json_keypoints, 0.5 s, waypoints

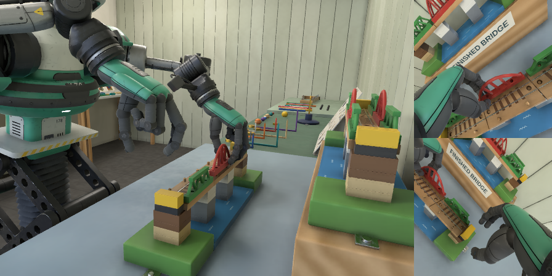R 498 -203 204, 1 0 -100, 96 29 1, 50, tips 15 14 125, 24 80 125, 6 79 125, -10 40 66, -22 39 60. L 549 35 126, 2 -1 -100, -100 2 -2, 8, tips 15 -36 124, 24 -59 125, 6 -58 125, -10 -42 56, -22 -42 51. Base. Camera 770 -601 331, -38 89 -23, 92 40 2
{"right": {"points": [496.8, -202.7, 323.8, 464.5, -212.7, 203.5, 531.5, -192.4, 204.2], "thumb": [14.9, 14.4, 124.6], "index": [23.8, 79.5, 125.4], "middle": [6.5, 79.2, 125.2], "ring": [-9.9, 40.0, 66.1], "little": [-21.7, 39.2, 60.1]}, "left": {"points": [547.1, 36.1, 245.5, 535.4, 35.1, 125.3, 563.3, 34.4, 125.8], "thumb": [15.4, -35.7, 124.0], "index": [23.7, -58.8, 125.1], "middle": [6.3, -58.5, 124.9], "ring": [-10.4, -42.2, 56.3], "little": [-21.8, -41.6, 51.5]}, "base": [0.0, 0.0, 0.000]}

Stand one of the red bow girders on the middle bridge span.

{"right": {"points": [496.8, -202.7, 323.8, 464.7, -212.7, 203.5, 531.3, -192.5, 204.1], "thumb": [15.1, 14.3, 124.8], "index": [23.8, 78.7, 125.6], "middle": [6.4, 79.0, 125.3], "ring": [-9.9, 40.0, 66.2], "little": [-21.5, 39.2, 60.1]}, "left": {"points": [547.5, 36.7, 236.8, 539.6, 34.8, 116.6, 559.6, 34.3, 117.0], "thumb": [16.3, -47.0, 120.5], "index": [22.8, -53.4, 123.4], "middle": [5.9, -52.9, 122.3], "ring": [-10.1, -42.1, 56.3], "little": [-21.3, -41.1, 51.8]}, "base": [0.1, 0.0, 0.000]}
